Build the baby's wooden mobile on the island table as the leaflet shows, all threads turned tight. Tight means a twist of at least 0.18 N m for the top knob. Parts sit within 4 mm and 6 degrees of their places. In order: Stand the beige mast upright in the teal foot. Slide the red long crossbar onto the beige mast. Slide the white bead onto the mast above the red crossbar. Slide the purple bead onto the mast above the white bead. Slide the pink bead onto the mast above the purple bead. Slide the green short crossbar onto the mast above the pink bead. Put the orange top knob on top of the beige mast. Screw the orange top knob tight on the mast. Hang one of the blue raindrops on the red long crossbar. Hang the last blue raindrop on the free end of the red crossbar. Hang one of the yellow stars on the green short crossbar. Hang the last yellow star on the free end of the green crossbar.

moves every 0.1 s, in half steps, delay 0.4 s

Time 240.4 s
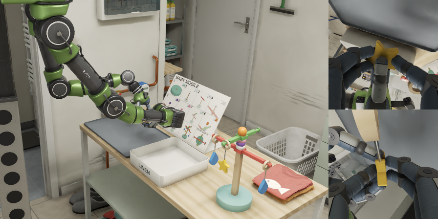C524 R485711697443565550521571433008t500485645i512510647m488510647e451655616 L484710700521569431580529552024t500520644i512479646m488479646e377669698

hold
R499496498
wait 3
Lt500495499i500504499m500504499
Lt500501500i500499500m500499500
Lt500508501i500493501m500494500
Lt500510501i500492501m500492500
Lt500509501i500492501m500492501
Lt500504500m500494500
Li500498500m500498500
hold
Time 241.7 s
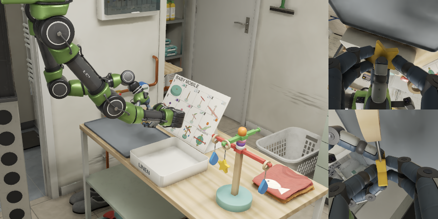C524 R485711697443565550522571432008t500486645i512510646m488511647e451655616 L484710700521569431580529552028t500523645i512478646m488477646e377669698

L496490508m500501500
L493476521
R508498491499504498500 L490458536
R527496479493510495500 L489444547502500499500
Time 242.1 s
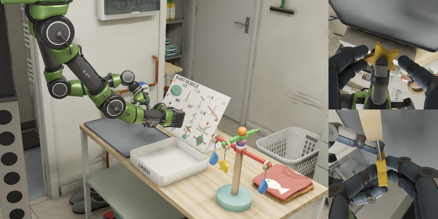C524 R485711697443565550521571433007t500486645i512510646m488511647e451655616 L484711700521569431580529552044t500530645i512470647m488469647e377669697

R552492459486518488500 L495422549503502495500
R578488437478526482500 L509396547507506489500
R598482421473534475500 L524372540509510485500
R611480408468538472500 L533358535512512483500
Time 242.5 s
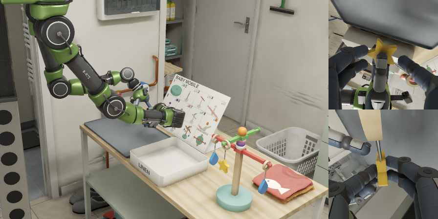C524 R486711696444566550521570432007t500486645i512510646m488511647e451655616 L483706704521569431580529553043t500530645i512470647m488470647e378669698

R616478405465542469500 L537352534514514482500
R616478402464542467500 L537350534514514482500
R616476402464544467500 L537350534512514480500
R616474402464544467500 L534350534512512480500
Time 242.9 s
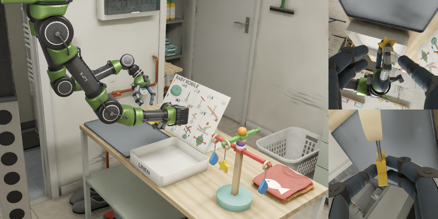C524 R500710686459577549516559421007t500486645i512510646m488511647e449658610 L485689712523570433583522551043t500530645i512470647m488470647e381668701

R616474402464544467500 L535350531512512480500
R615474400463544466500 L535350531514512482500
R615474400463546466500 L533350530514512482500
R614474399463546466500 L533348530515512480500
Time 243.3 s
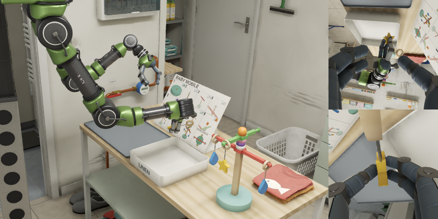C524 R523706667490593536502536407007t500486645i512510646m488511647e447660603 L492660719526573437589506544043t500530645i512470647m488470647e396662710

R612474400463546466500 L531354529512512480500
R612474400463544466500 L529364528512510480500
R612472400462544464500 L524386524510508484500
R612472400463544463500 L516412518509506488500
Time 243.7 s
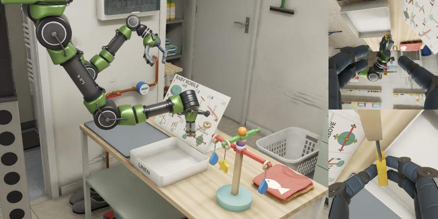C524 R542703652512598518484520403007t500486645i512510646m488511647e448660602 L498638724529575441592495539043t500530645i512470647m488470647e407656717

R609472399463544463500 L509442511505504493500
R610472397463544463500 L504470505
R608472395463542463500
R607472393465542461500
